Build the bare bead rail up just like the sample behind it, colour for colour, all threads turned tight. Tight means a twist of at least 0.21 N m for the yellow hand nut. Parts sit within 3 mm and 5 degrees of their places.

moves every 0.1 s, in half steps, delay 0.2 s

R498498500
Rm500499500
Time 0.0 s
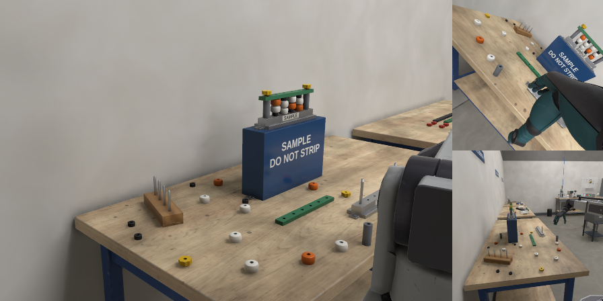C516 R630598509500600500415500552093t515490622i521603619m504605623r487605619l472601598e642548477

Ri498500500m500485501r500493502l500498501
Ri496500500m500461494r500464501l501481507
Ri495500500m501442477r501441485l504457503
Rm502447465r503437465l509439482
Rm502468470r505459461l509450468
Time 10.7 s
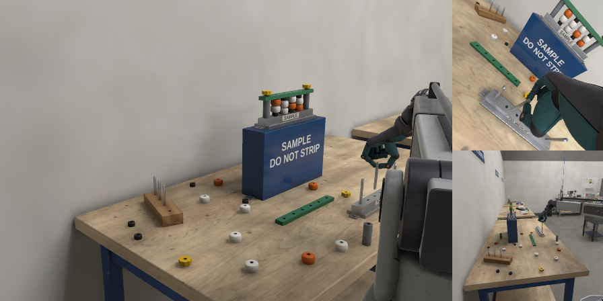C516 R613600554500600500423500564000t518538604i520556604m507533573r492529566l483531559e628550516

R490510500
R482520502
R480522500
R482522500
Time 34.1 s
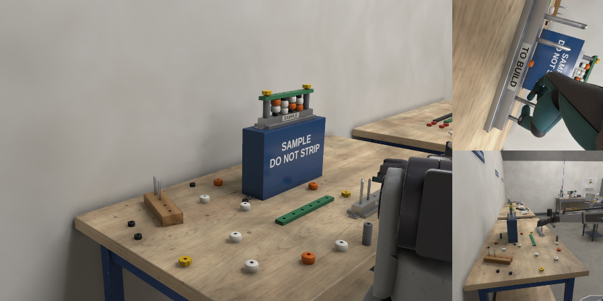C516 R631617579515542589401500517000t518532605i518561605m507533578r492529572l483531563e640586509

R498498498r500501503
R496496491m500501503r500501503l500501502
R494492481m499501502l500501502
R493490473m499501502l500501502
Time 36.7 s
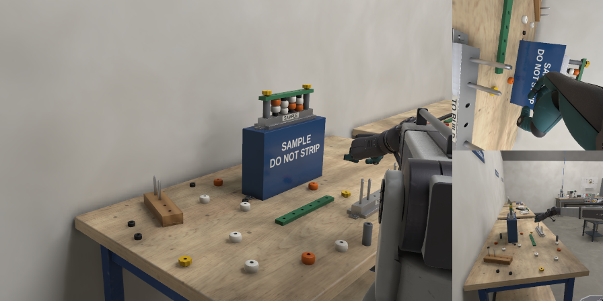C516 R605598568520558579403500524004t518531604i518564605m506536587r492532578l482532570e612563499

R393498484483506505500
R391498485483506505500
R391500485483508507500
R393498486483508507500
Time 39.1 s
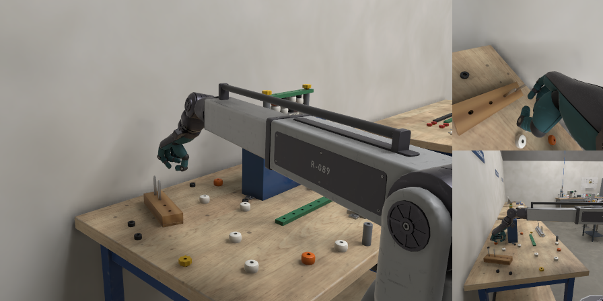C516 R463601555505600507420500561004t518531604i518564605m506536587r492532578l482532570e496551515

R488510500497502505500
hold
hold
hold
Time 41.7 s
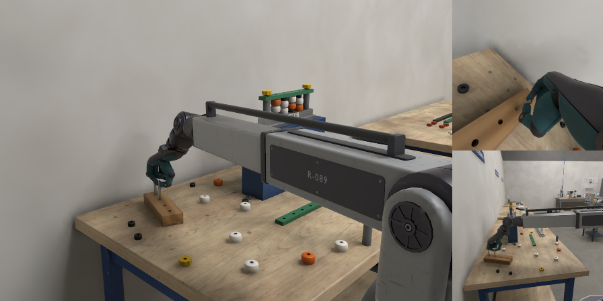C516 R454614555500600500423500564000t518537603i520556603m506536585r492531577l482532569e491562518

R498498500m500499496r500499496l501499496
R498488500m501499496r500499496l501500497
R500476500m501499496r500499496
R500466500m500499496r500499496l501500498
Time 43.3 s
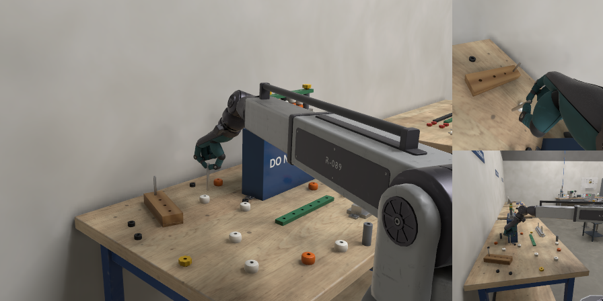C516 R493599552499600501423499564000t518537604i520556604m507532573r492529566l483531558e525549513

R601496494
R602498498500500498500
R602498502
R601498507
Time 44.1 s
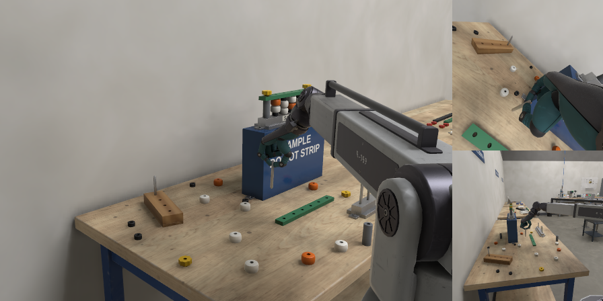C516 R537597551499600500423499564000t518537604i520556604m507532573r492529566l483531558e565548511

R598498530
R598500530
R597500528
R598498523
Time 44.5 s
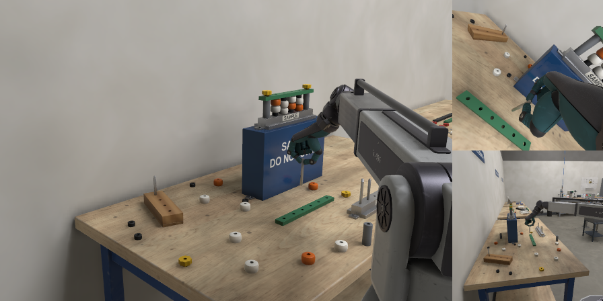C516 R559597556499600500423499564000t518537604i520556604m507532573r492529566l483531558e584548517

R600498519
R600498513
R601498507
R600500501
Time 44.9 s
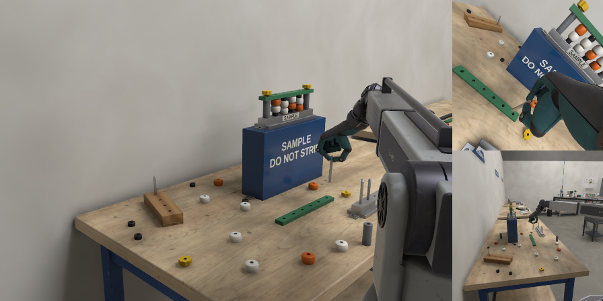C516 R581597562499600500423499564000t518537604i520556604m507532573r492529566l483531558e603547523

R599502497
R591504494500498498500
R580508492
R554512494
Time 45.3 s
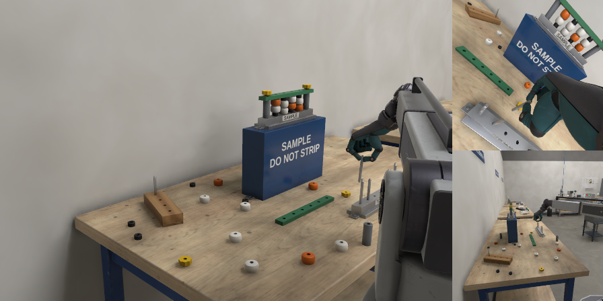C516 R607597563499600500423499564000t518537604i520556604m507532573r492529566l483531558e623548524

R527514495
hold
R500500500
hold
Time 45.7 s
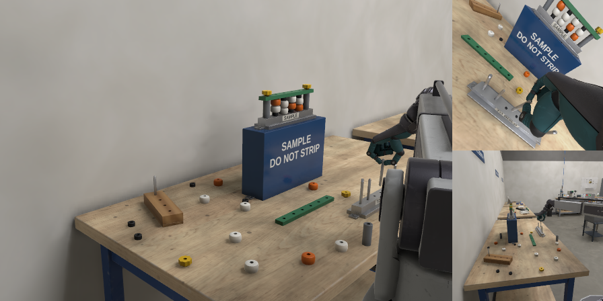C516 R620600562500600500423500563000t518537604i520556604m507532573r492529566l483531558e635550524

hold
hold
hold
R496498499
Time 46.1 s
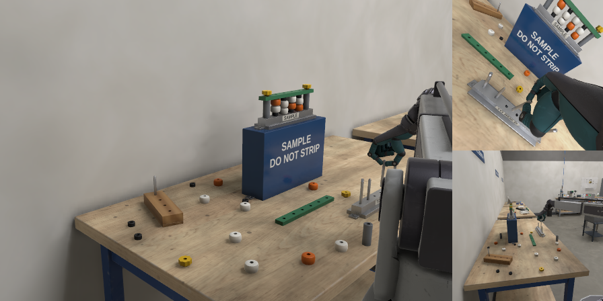C516 R621600562500600500423500564000t518537604i520556604m507532573r492529566l483531558e635550524

R494498499
hold
hold
R498498498
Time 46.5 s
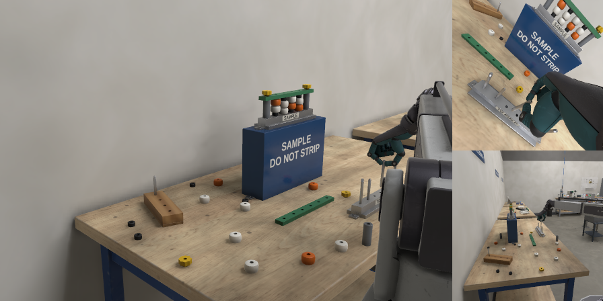C516 R620600562500600500423500564000t518537604i520556604m507532573r492529566l483531558e635550524

hold
R492502500
R484510499502500498500
R477516498
R477518498502500498500
R484518499
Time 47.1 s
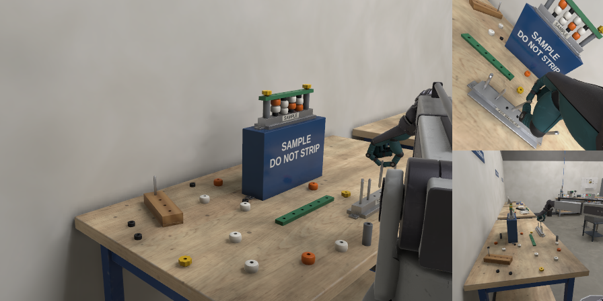C516 R619601562500600501423500564000t518537604i520556604m507532573r492529566l483531558e633551523

R492518500
R496516501
R497514505
R497512505
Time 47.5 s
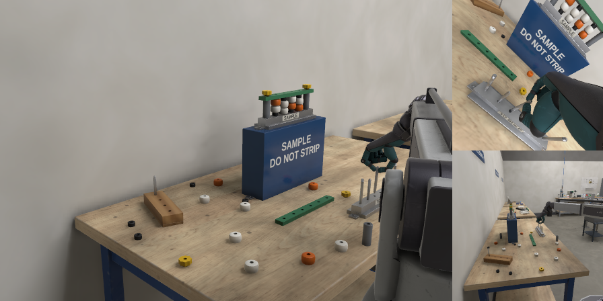C516 R616606562501600501423500564000t518537604i520556604m507532573r492529566l483531558e630555523

R498510500
R497506496
R498502498
hold
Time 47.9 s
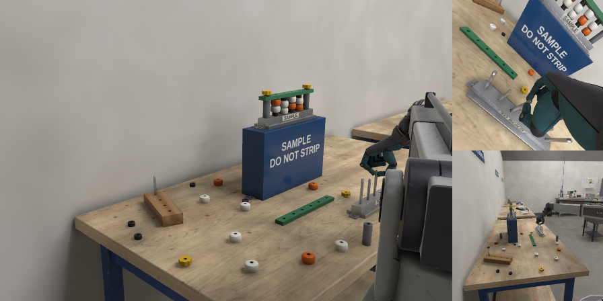C516 R616609563501600501423500564000t518537604i520556604m507532573r492529566l483531558e630557524

hold
hold
R498504498
R498510498r500500499l500500501
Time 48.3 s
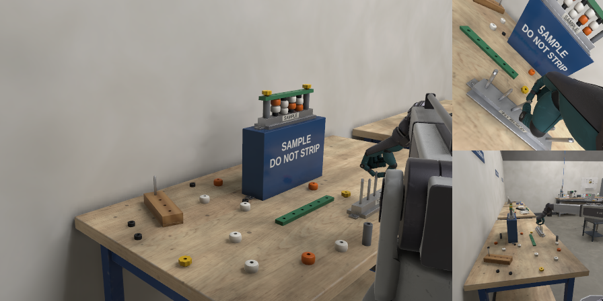C516 R616609563501600501423500564000t518537604i520556604m507532573r492529566l483531558e630558523

R498514498t500501499i500499499l500500501
R496512501t500499500i500501500r499500500l501500500
R496506501r499500500l501500500
Rt500498500i500501500r500500499
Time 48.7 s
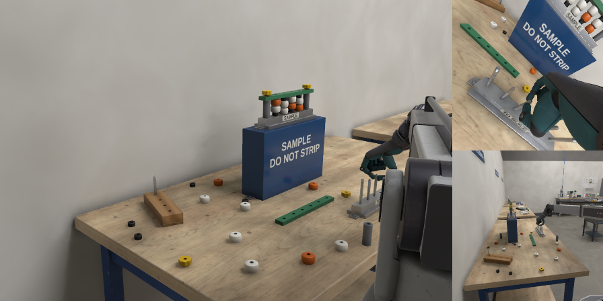C516 R616612562501600501423500564000t518537604i520557604m507532573r492529566l483531558e630560523

Rr500500499
Rt500496501i500503500
Rt500494500i499507501m500501504r500500503l500500502
Rm499502508l500501505
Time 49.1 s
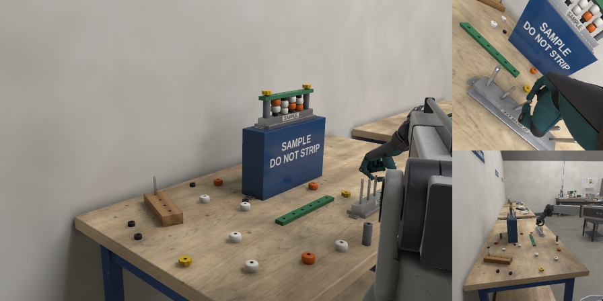C516 R616613563501600501423500564000t518535604i520558604m507532573r492529566l483531558e630561523

Rt500498500m499503509r499502509l500500505
Ri499501500m499503508l500501509
Rm500502506r500502506
Rt499501500m500501503r500501503l500501507
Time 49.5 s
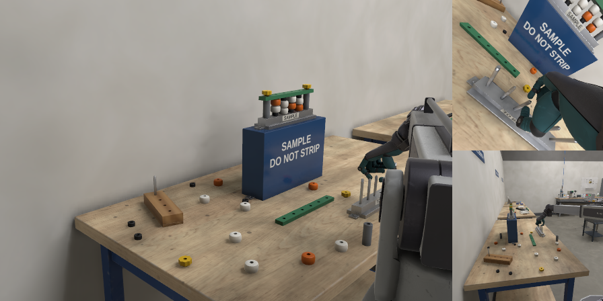C516 R616613563501600501423500564004t518530604i519565605m506534580r492529570l482531562e630561523

Rm500501502r500501502l500501502
Rm500501502l500501502
Rl500501502
R498496498
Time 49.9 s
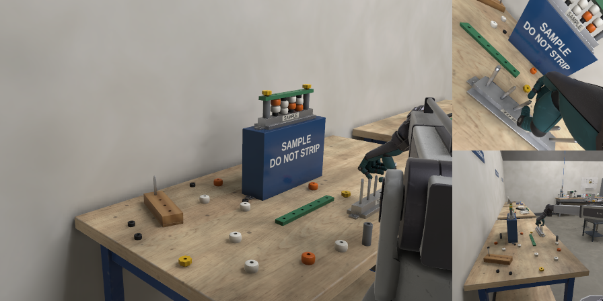C516 R616613563501600501423500564004t517531604i518565605m506536585r491531577l482532569e630561523

R498486498
R494474499500500498500
R473464495503498495500
R447460490505496495500
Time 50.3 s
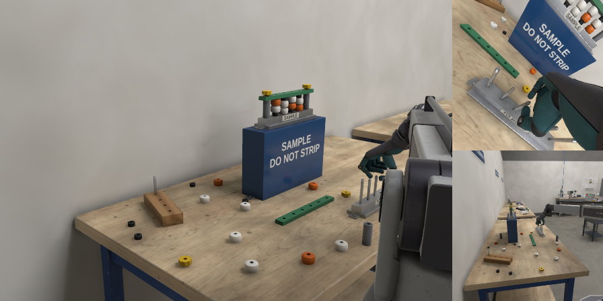C516 R616611562502600501423500564004t517531604i518565605m506536587r491532578l482532570e630560523

R421466483507496495500
R404472480509496494500
R396478480509496494500
R395482482509494494500
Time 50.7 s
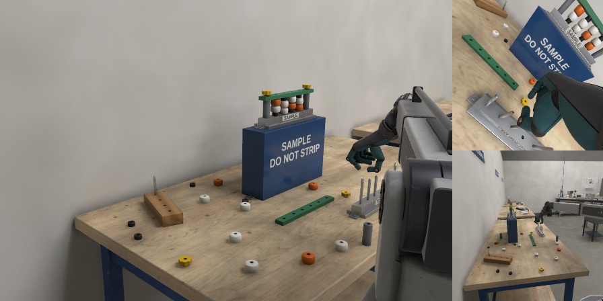C516 R603603560505600506421501562004t517531604i518565605m506536587r491532578l482532570e620553520

R395486484509494494500
R395488486509494494500
R396492488507496495500
R394494488507496496500
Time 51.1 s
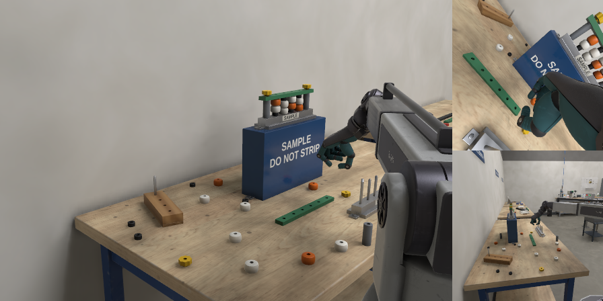C516 R583600557510599512419501559004t517531604i518565605m506536587r491532578l482532570e598550512

R392498491507494496500
R393500493507494495500
R393502495509496494500
R393502497509496496500
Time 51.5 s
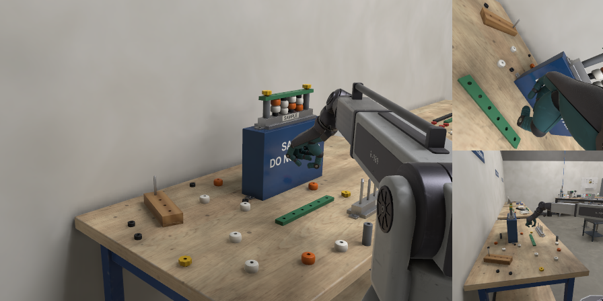C516 R557599554513597519417501555004t517531604i518565605m506536587r491532578l482532570e578549508

R394504498507494496500
R394504502507494496500
R393502505509494496500
R391502507509496496500
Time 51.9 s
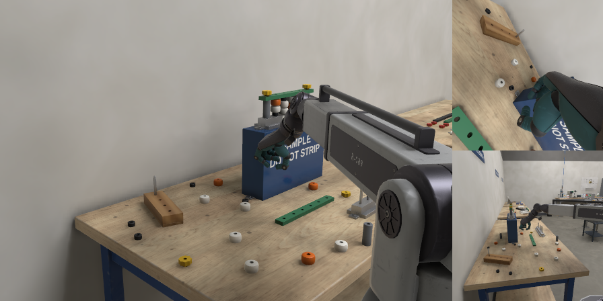C516 R534599554516595525415501552004t517531604i518565605m506536587r491532578l482532570e557550505

R394502511507496496500
R394500513507496496500
R395500515509494496500
R395500515511494496500
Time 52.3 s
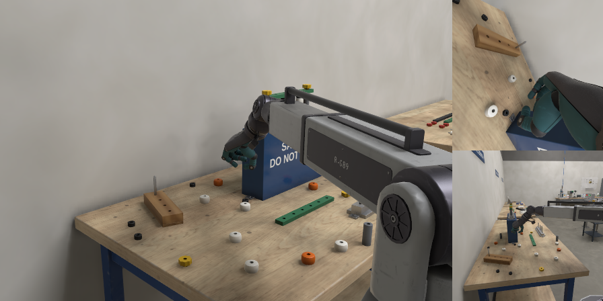C516 R511600556519593531413501550004t517531604i518565605m506536587r491532578l482532570e537551505

R395500515509496496500
R397500516509496496500
R398500518509496496500
R397500516509496496500
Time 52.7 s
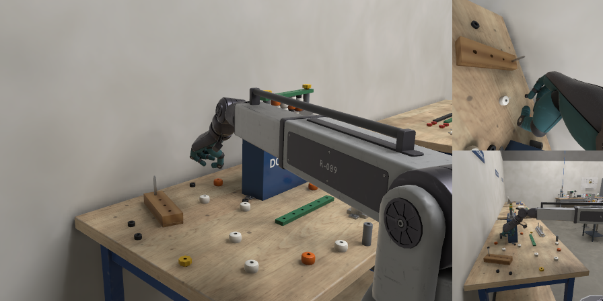C516 R488599560521590538412501547004t517531604i518565605m506536587r491532578l482532570e516552507

R395500517511496496500
R398502518511496496500
R405506517509496496500
R417510512509494496500
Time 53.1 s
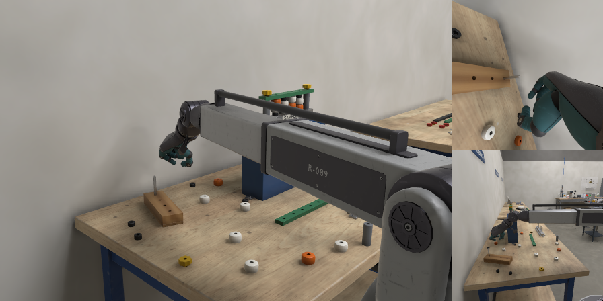C516 R466599563523586546410501544004t517531604i518565605m506536587r491532578l482532570e496554509

R445512509508496498500
R471514506506498499500
R488510500
hold
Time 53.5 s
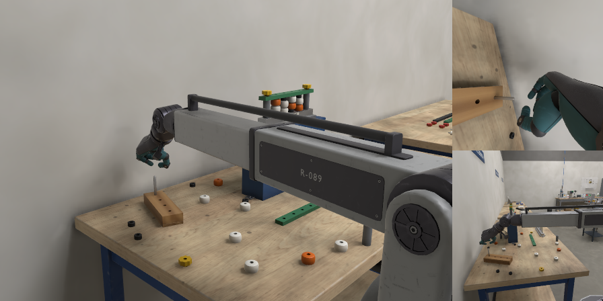C516 R451601566524583551409500542004t517531604i518565605m506536587r491532578l482532570e480557511

R500500500
hold
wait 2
R502500502
R504502501
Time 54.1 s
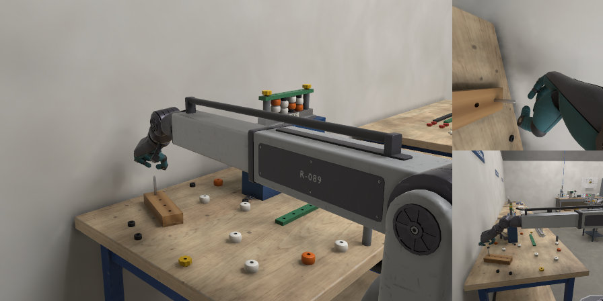C516 R450603566524582552409500542004t517531604i518565605m506536587r491532578l482532570e478558511

hold
hold
hold
R498512498
R497526496
